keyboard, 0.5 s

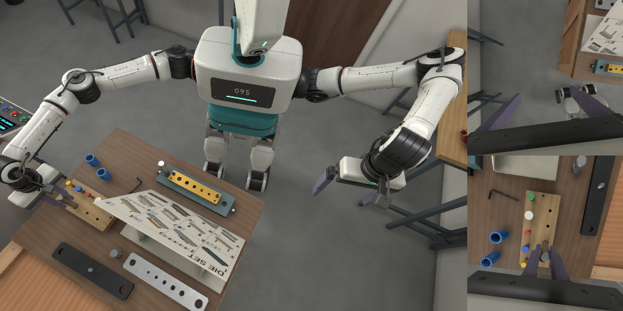R -561 819 253, 0 100 0, -46 0 -89, 23. L 320 612 213, 0 100 0, -98 0 19, 128. Base. Camera 910, 3 88 48, 100 -4 0

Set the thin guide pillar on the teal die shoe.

R> r22 x23
